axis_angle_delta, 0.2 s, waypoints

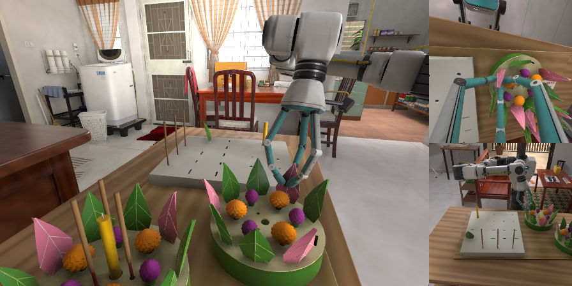R 437 27 874, 11 28 -95, 40 87 30, 10, tips 0 -16 199, 8 6 198, -8 5 198. Camera 490 442 1105, 22 -91 -35, -97 -23 0

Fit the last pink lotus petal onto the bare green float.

position: 0.0 -0.3 0.8; rotation: 0.06 0.46 -0.88 0.6; gripper: 4.1; thumb: 0.0 -1.4 0.0; index: 1.6 0.8 0.1; middle: -1.5 0.9 0.1
